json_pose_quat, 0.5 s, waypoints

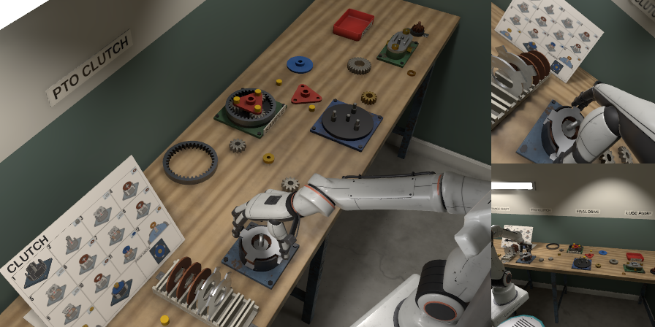R 470 227 69, 0 3 -100, 94 33 1, 125, tips 21 -6 177, 34 140 179, 9 141 178, -15 61 80, -31 60 72. Base. Camera -159 778 1275, 53 -42 -73, -62 -78 0
{"arm": {"position": [0.470, 0.227, 0.069], "rotation": [0.008, -0.578, -0.816, -0.012], "gripper": 0.125, "thumb": [0.021, -0.006, 0.177], "index": [0.034, 0.140, 0.179], "middle": [0.009, 0.141, 0.178], "ring": [-0.015, 0.061, 0.080], "little": [-0.031, 0.060, 0.072]}, "base": [0.000, 0.000, 0.000]}

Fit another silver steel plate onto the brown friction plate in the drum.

{"arm": {"position": [0.471, 0.228, 0.066], "rotation": [0.007, -0.578, -0.816, -0.014], "gripper": 0.111, "thumb": [0.021, 0.006, 0.179], "index": [0.033, 0.134, 0.180], "middle": [0.009, 0.135, 0.178], "little": [-0.030, 0.059, 0.073]}}
